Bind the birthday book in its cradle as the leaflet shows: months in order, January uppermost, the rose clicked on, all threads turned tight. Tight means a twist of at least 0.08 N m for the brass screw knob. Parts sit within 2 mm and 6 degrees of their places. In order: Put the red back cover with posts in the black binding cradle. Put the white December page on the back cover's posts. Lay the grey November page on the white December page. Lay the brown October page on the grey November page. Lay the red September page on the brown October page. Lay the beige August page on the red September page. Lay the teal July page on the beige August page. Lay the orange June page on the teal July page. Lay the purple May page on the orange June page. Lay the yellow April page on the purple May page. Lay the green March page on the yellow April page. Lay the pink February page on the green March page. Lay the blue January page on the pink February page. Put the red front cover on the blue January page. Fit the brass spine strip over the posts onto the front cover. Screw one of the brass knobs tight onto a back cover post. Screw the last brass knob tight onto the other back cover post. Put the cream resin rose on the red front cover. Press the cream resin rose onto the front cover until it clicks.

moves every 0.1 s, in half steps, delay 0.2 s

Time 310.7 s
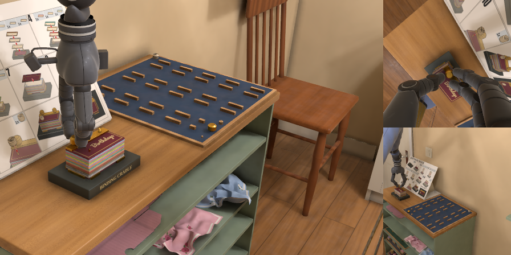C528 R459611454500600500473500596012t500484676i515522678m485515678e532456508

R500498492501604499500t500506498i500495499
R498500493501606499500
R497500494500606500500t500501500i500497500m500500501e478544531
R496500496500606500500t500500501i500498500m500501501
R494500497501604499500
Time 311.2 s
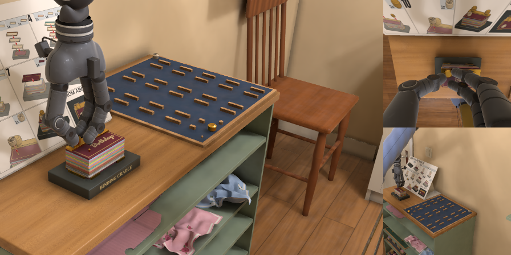C528 R458611453500600500565500576005t500487674i515518677m485512676e526468521

R494502497501604499500t500502500e479548524
R496502499500606500500m500499500
R496502502500606500500i500498499e483546525
R497502503501604499500
R497502503501604499500
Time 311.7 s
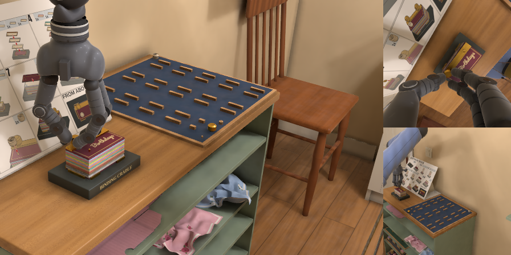C528 R456611453500600500599500488006t500486676i515518677m485512677e522479530

R499502504501602499500i500498500e488534516
R500502506500596500500e493520510
R503502503500590500500
R503502503501592499500
R503502503501596499500t500502499i500497499e490538518
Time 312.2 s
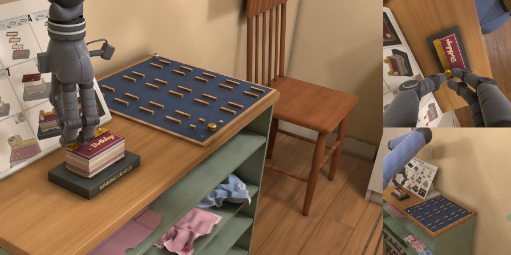C528 R455611454500600500548500413006t500487676i515518677m485511677e519487535

R503504503500598500500i500496499
R504502504500600500500e491540519
R506502503500600500500
R507502501500600500500e492534512
R507504501501598499500
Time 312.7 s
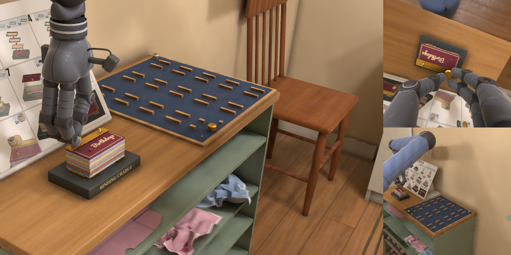C528 R455611456500600500462500407005t500487675i515518678m485511677e517496541

R507502498501598499500
R507502498500588500500i500498499e495526509
R504502498500554500500t500501500i500499500
Rt500499500i500501500m500501500e501492496
R501502496500502500500t500498500i500503500m500503500
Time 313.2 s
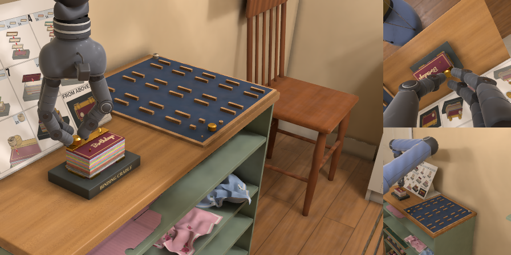C528 R457611457500600500404500472006t500486675i515518677m485511677e516504544

Rt500496500i500504500m500504500
Rt500494500i500505500m500506500
Rt500491501i500505501m500508501
Rt500492501i500502500m500508501
Rt500495501
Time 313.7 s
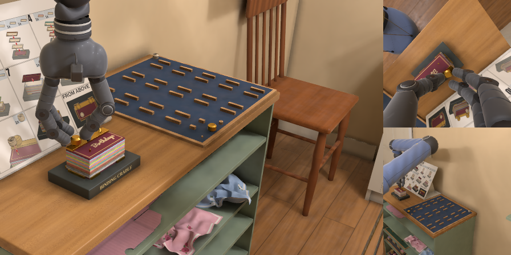C528 R457612457500600500402500480014t500482675i515522677m485515677e516503544

R500498497500474500500
R497498497500436500500
R496498496501410501500e503472484
R497498494501402501500
R497496494500400500500e505468480
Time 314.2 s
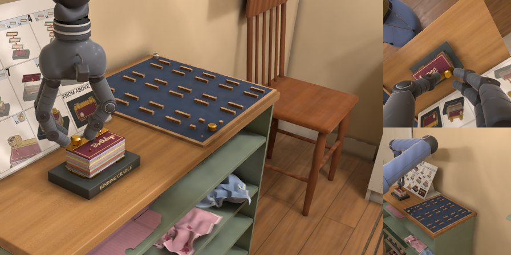C528 R456612457500600500409500459026t500475676i515524678m485523678e516501543

R498498493500400500500
R497496492499400501500e506468478
R500498492500400500500e506468478
R500498492500398500500
R501498490500396500500e506468476
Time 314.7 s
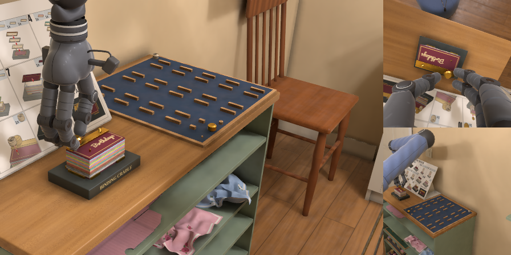C528 R455612455500600500487500401026t500475676i515524678m485523678e518490537

R502498491499396501500e509464473
R504496493500398503500e510464474
R504496493501396501500e511466473
R504496493500396500500e511466470
R507498493500396500500e513464471
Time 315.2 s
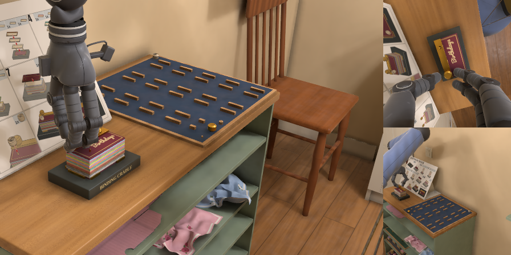C528 R455612454500600500567500426026t500475676i515524678m485523678e521481531

R507498495500396500500e513464471
R508498497500396500500e513466471
R508496497500396500500e515464471
R508496500499396501500e517464469
R508498500499392501500
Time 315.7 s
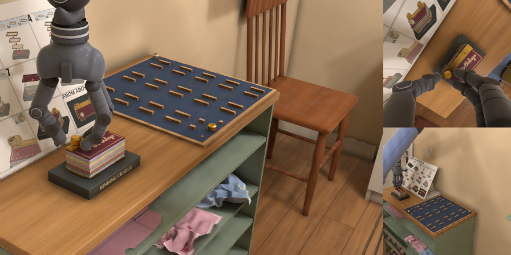C528 R457612453500600501599500513026t500475676i515524678m485523678e524471522

R507498501500392500500
R504498504500392500500e516468458
R503498503500412500500
R503496500500454500500
hold
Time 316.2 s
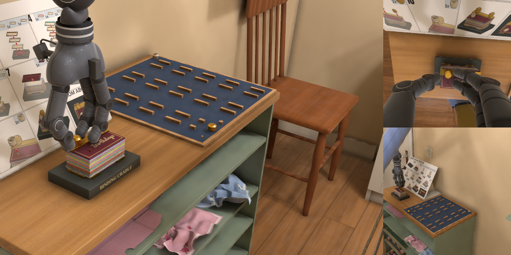C528 R458612454500600500543500590026t500475676i515524678m485523678e529460512

hold
hold
hold
hold
R503498500t500505500i500496500m500496500e493510510
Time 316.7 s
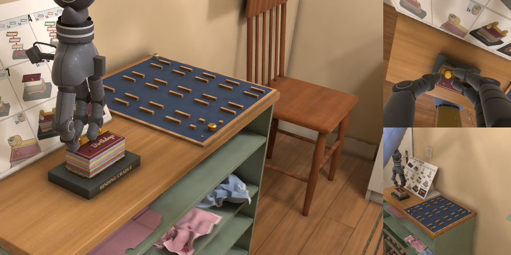C528 R459612454500600500524500597026t500475676i515524678m485523678e531458510

Re491514519
R501498499500502500500t500505500e490518520
R501498499t500505500i500496500m500496500e490520520
R503498497500502500500t500505500m500496500e490520520
R501498499500508500500t500505500i500496500m500496500e486524525
R501498496500538500500t500499500i500501500m500496500e479538535
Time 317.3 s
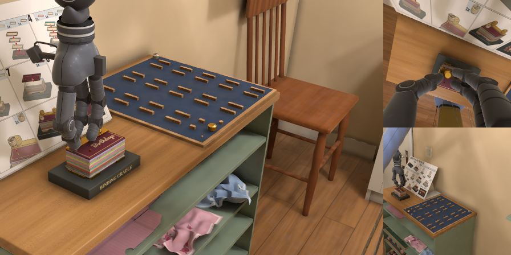C528 R459612454500600500524500597016t500481677i515520678m485519678e529461514

R498500496500572500500t500502499i500499500m500501500
R497498494500592500500t500505498i500497499m500499499
R495498493501598499500t500509496i500494498m500496498
R494498495501598499500t500510496i500493498m500494498
R496500496503598500500e481540521
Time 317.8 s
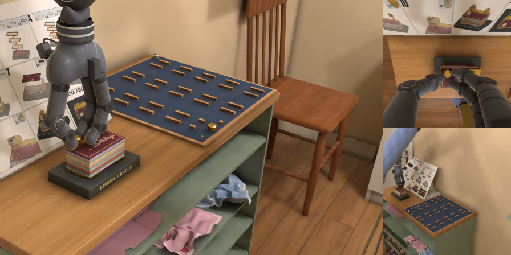C528 R458612454500600499565500576012t500483677i515518678m485516677e525469523

R496500499501600501500i500493497
R497500500500600500500e484542521
R496502502500600500500
R497502503501598499500
R499502504501594499500e485540519
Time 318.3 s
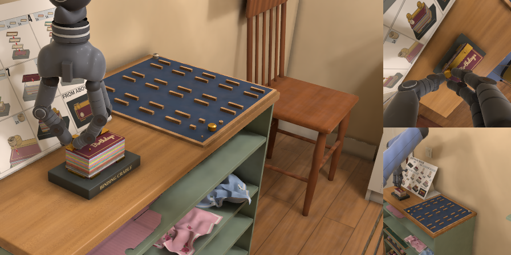C528 R456612453500600500600500494006t500485676i515518677m485510676e521480531

R499502504501590499500i500492498e489530512
R502500504501592499500t500507498e492522509
R502502504500596500500t500506498
R502502504500598500500i500491497e490536518
R504502504501598499500
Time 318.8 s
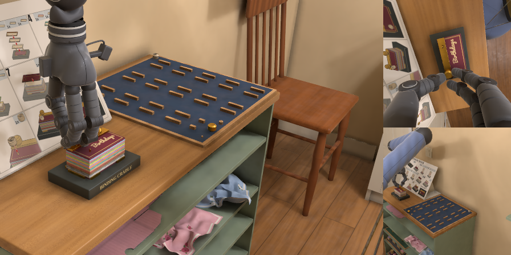C528 R455612454500600500559500419006t500486675i515519678m485510676e519488535

R504500501501574499500
R503502500500534500500
R504500498500510500500t500503499i500496499
R503496497t500499500i500500501
Rt500498500i500501500m500502500
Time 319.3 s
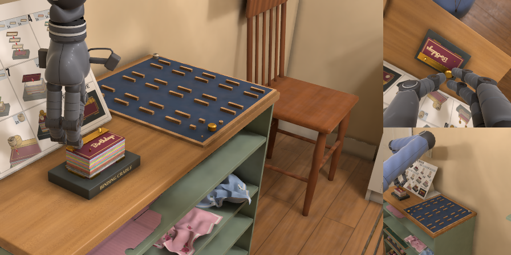C528 R455612455500600500493500400006t500486676i515519678m485510676e517495540

R503498497t500497500i500502499m500504500
Rt500496500i500504499m500505500
Rt500492500i500507500m500509501
Rt500492501i500505501m500509502
R501498496500486500500i500501500m500508502
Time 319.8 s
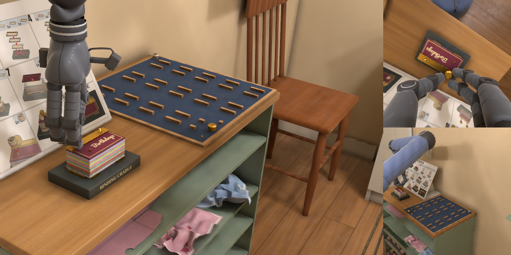C528 R455612456500600500492500400012t500483676i515522678m485513676e517495540

R501498493500450500500i500498500e502482486
R501498493501418501500m500503501
R502498491501404501500
R502498491500402500500e509468478
R504498493500404500500m500501500e509466475
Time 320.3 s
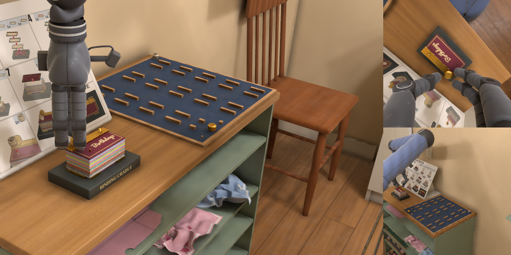C528 R455612455500600500525500403026t500475677i515524678m485523678e518491537

R504496493500416500500e509470481
R504496496499452501500
hold
R501498499500498500500
hold
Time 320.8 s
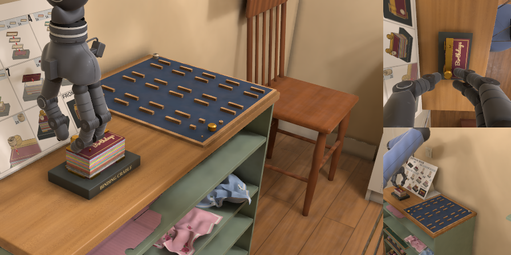C528 R456612453500600500585500447026t500475677i515524678m485524678e520483532

hold
hold
hold
hold
R500500497500502500500t500505500i500495500m500495500
R498500496
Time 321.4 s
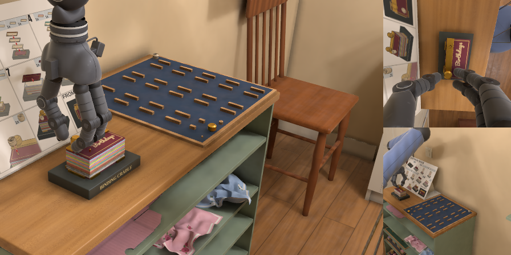C528 R456612454500600500585500448026t500475677i515524678m485524678e520483532

R500500494500502500500t500505500i500495500m500495500
Rt500505500i500495500m500495500
R501498499500502500500t500505500i500495500m500495500
R501498499500506500500t500505500i500500499m500495500
R500498500500520500500t500501499i500498499m500499499
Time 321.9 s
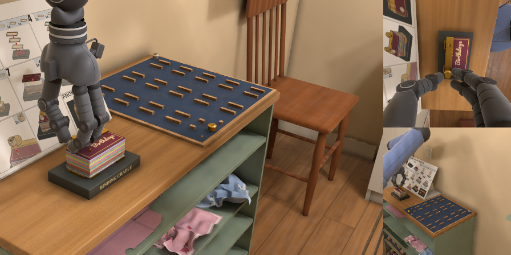C528 R456612453500600500584500446014t500482677i515518678m485518678e520484532

R500500500500536500500t500505498i500494498m500498499
R500500500500546500500t500507497i500492498m500497498
R500500500500548500500t500505498i500494498m500498499
R500500500501550499500t500503499i500496499m500499500e493518505
R500500500501550499500
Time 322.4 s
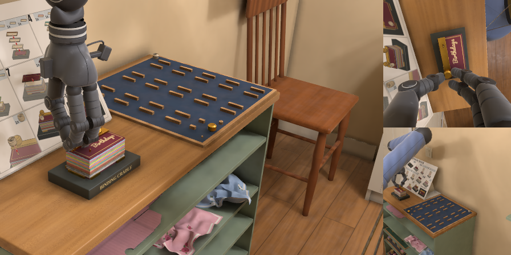C528 R455612454500600500566500425009t500484676i515518678m485513677e519487534

R500500500501550501500t500504498i500494498
R501500501501550501500t500505498m500499500
R503500503500552500500t500506497i500492497m500498499
R503498500500548500500t500507497i500491497m500497499
R503500500500530500500t500508497i500490497
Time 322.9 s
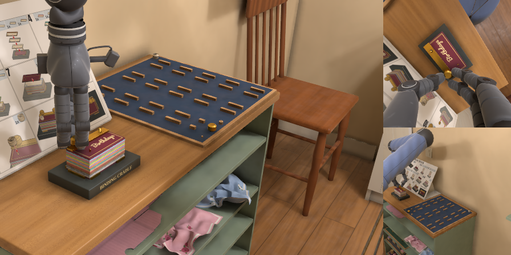C528 R455612454500600500525500403009t500484676i515518678m485513677e518491537

R503498497500512500500t500506498i500492498m500498499
R503496497t500502499i500498499m500501500e498498493
Rt500499500i500501500m500502501
R503496497t500497500i500502500m500504501
Rt500497500i500504500m500505501
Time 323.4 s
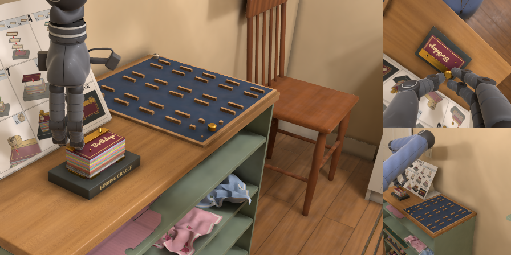C528 R455612455500600500506500400008t500484676i515519678m485510676e517494538

Rt500496500i500505500m500506500
Rt500493500m500509501
Rm500508501
R500498497m500506501
hold
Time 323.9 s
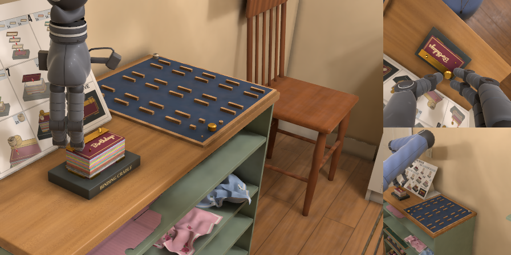C528 R455612455500600500507500400022t500477676i515524678m485519677e517493538

Rt500499501
hold
Rm500501500
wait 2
R501496496500464500500
R502496491500428500500
R504496490501416501500e504470474
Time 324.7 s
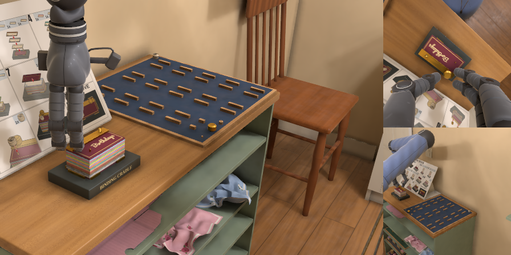C528 R455612455500600500509500400027t500474677i515524678m485524678e517493538

R504498490501416501500e506468476
R504498493500416500500e506472478
R503496494500422500500
R503498497500450500500
hold
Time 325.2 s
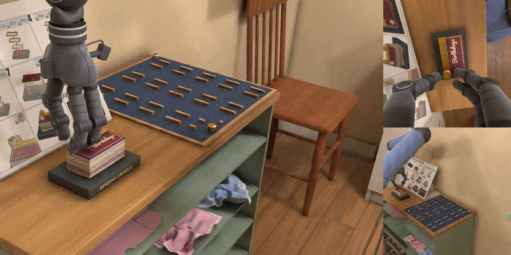C528 R455612453500600500576500435027t500474677i515524678m485524678e519486533

R501498499500498500500
hold
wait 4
R501500499t500506500i500494500m500496501
R501500499500502500500
Rt500506500i500494500m500495500
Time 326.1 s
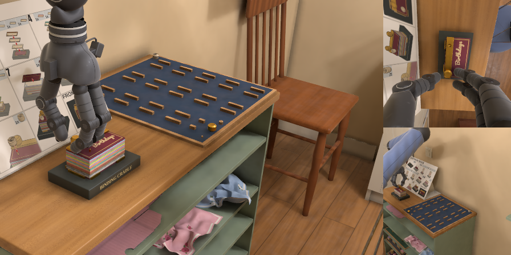C528 R456612453500600500585500447027t500474677i515524678m485524678e520483532

R501498499500502500500t500506500i500494500m500494500
Rt500506500i500499500m500494500
R500498500501504501500m500494500
R500498500501520501500t500503498i500495498m500498499
R500500500500536500500t500506497i500491497m500497498
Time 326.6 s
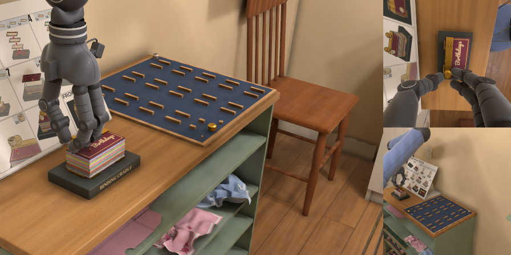C528 R456612453500600500584500446013t500482677i515519679m485517679e520484532

R500500500500546500500t500510495i500488496m500495497
R500500500500550500500e492522506
R500500500500550500500i500489496m500496498
R500500500500550500500
R501500501500552500500
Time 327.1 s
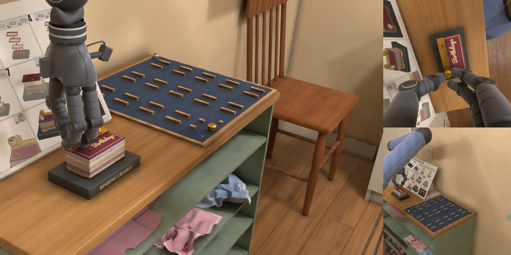C528 R455612454500600500563500422006t500485676i515517678m485510676e519487534

R501500501500552500500
R503500500500550500500e493520505
R501498499500548500500
R500498497500532500500
Rt500507497i500492497
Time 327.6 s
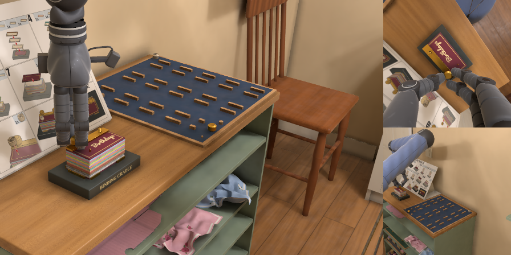C528 R455613455500600500521500402006t500485676i515518678m485509675e517493538

R500498497t500502499i500497499
R500496497t500499500i500501500m500501500
Rt500497500i500502500m500502500
Rt500496500i500504500m500504500
Rt500496500i500504500m500505500
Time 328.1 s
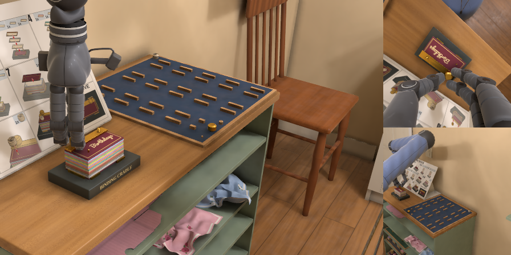C528 R455612455500600500506500400007t500484676i515518678m485509675e517494539

Rt500494500i500506500m500510502
Ri500503500m500510503
Rt500496501m500509503
hold
hold
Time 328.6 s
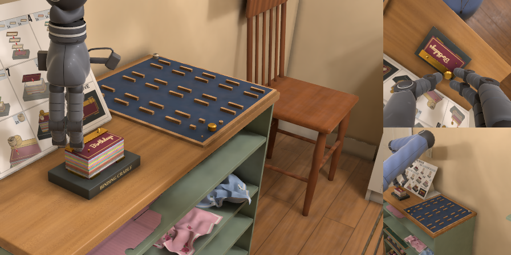C528 R455612455500600500507500400022t500477676i515524678m485518676e517494539

Rm500502500
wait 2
R503496494500466500500
R502496491501430501500
R502496491501416501500e504468474
R502496491500414500500e507466474
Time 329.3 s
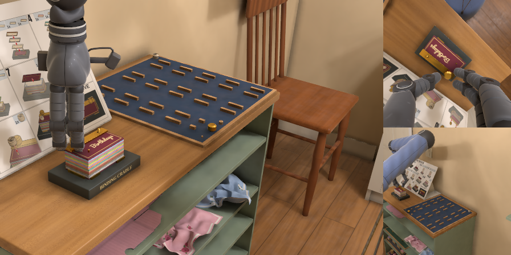C528 R455612454500600500516500401027t500475677i515524678m485524678e517493538

R504496493500416500500
R505498494500422500500
R503498497500452500500
R500498497500482500500
hold
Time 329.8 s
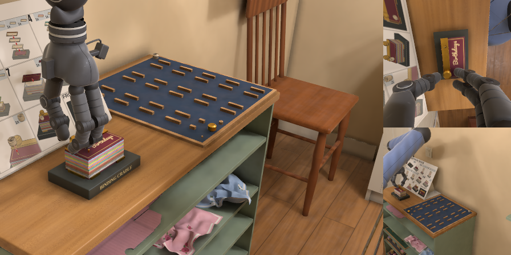C528 R456612453500600500580500441027t500475677i515524678m485524678e519485532

hold
hold
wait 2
Rt500506500i500494500m500495500
R500498497
R500498497500502500500t500506499i500494499m500495500
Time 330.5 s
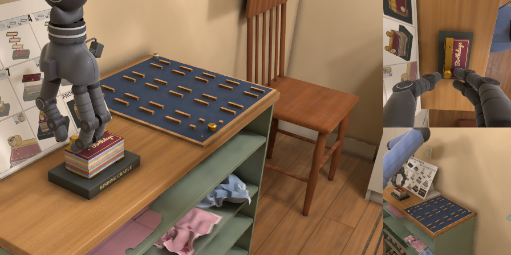C528 R455612453500600500585500447027t500475677i515524678m485524678e520484532

Rt500506499i500494499m500495500
R501498499501502501500t500506500i500499500m500495500
R501498499501506501500t500500501m500495500
R501498499500520500500t500501500i500498500m500499500
R500500500500536500500t500505497i500494498m500498499
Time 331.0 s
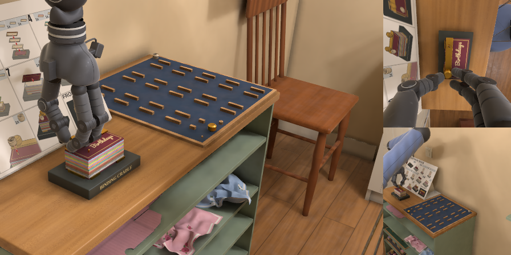C528 R455612453500600500584500446013t500483677i515519679m485516678e520484532

R499500501500546500500t500510496i500492497m500496498e492520506
R500500500500550500500t500511495i500491496m500494497
R500500500500550500500
R500500500500550500500i500490497m500496499
R500498500500550500500
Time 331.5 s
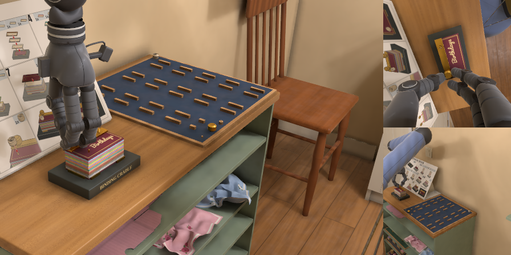C528 R455612454500600500559500419007t500485676i515518678m485511676e519487534

R503498500500550500500t500508497m500499500e495518506
R503498500500552500500
R503498500500548500500
R501500499501530499500
R501500499501512499500t500506498i500491497
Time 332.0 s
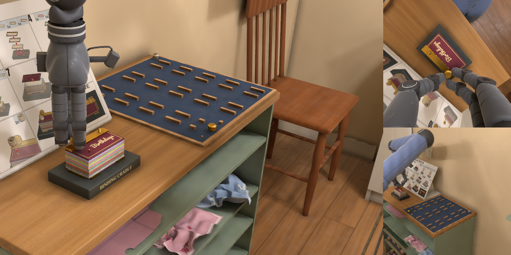C528 R455612454500600500516500401006t500485676i515519679m485508675e518492537

R503498497500504500500t500502499i500497499
Rt500499500i500501500m500501500
R504498498t500497500i500502500m500503500
Rt500496500i500503500m500504500
Rt500496500i500504499m500505500
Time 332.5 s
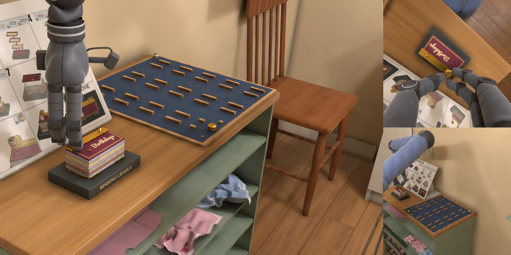C528 R455612455500600500506500400007t500485676i515520679m485508675e517494538

Rt500492500i500504499m500510501
Rm500511502
Rt500495501i500501500m500509502
hold
Rm500503501
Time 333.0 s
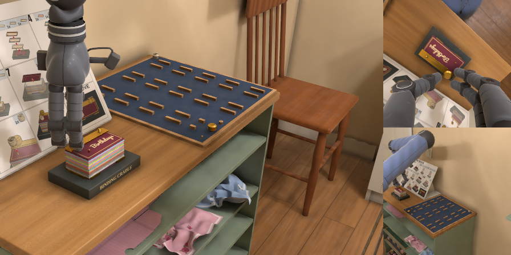C528 R455612455500600500506500400024t500475676i515525678m485520676e517494538

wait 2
R501484499t500502499i500499499m500500501
R506472503500498500500t500506498i500496499m500497499
R519468512500486500500t500502500i500499500m500499500
R535472524501468501500t500504499i500496499m500497499
R559482539501448501500t500498501i500500501m500500501e534464546
